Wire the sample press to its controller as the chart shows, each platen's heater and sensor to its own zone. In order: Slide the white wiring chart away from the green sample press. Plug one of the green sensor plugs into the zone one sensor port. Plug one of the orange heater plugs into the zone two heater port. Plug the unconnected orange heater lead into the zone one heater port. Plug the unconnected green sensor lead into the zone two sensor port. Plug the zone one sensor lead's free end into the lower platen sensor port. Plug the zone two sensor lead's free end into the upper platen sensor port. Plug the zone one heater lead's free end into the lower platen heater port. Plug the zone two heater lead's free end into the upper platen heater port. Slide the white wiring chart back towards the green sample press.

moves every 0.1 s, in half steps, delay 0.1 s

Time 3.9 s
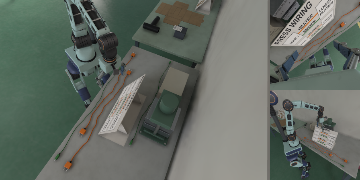C557 R478685382500600499423500436138e428596452

R509504511497502503496
R520508525495504506486
R539514547492508512500
R554520566488512516483
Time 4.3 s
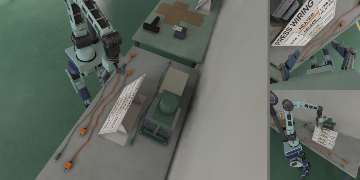C557 R482687388495600496421494439124e429596454

R568528580487514521500
R573530587486516522479
R576532589485518524500
R575536591485520524477
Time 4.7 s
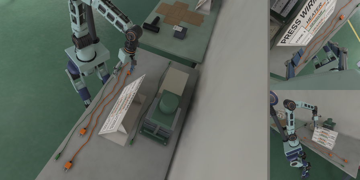C557 R498693406478597487417474451098e438598451

R574544585482524521500
R570554579477530517476
R560566568470534514500
R549572550465534510481
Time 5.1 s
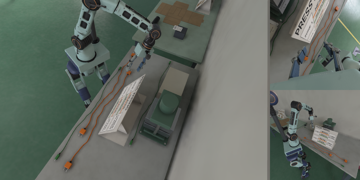C557 R513705423460589477414455476068e461607446

R532576530462536507500
R519578514459536504486
R507576498458532503500
R501572490456530505494
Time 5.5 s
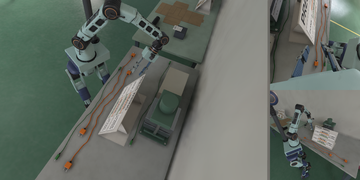C557 R518721427448577464415449513048e481620450

R499558489466524505500
R499540492478516504500
R498518496489508501500
R498504499
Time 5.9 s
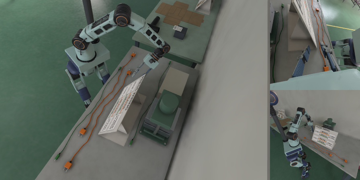C557 R518731425440568458420450534046e490629453

hold
R500500500
hold
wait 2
R496498489497498503497
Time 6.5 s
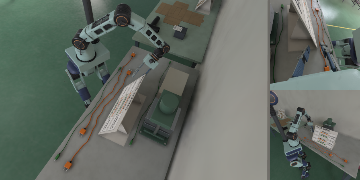C557 R518731425440568458420451534046e490629453

R493496478493496505490
R489494461486492507500
R484490449481488507491
R483488443478486510500
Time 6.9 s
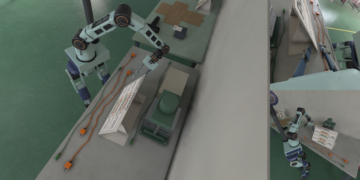C557 R516730419440563451420450534034e490629453

R483488443478486510496e504504501
R488492455483490507500
R491494471489492504500
R496498486
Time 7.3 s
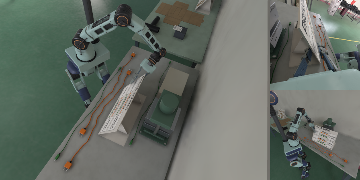C557 R512727408441552438421450534026e491630454

R500500497497498500500
R500500500
R500500500500500500474
hold
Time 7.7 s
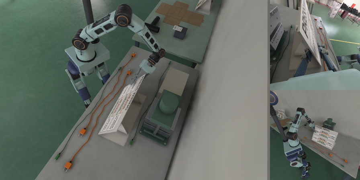C557 R512727407442550436420450534026e491630454

R500500500
hold
hold
hold
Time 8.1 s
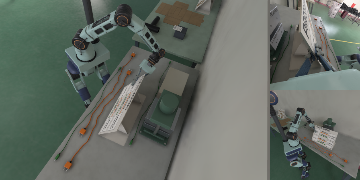C557 R512727407442550436420450534003e491630454

hold
hold
R497498492
R492500482
R485500466
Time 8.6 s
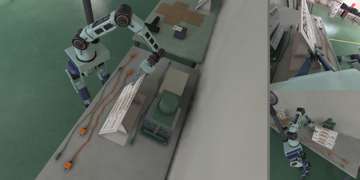C557 R512727406442550436420450534002e491629453

R479500450
R474500435500502500500
R469500426
R469500423
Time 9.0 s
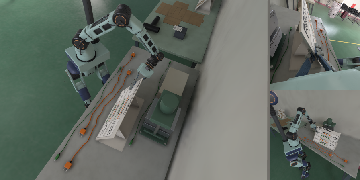C557 R507727394441550436420450535002e488628448

R467500422
R467500422
R467500422500502500500
R467500422e484500460
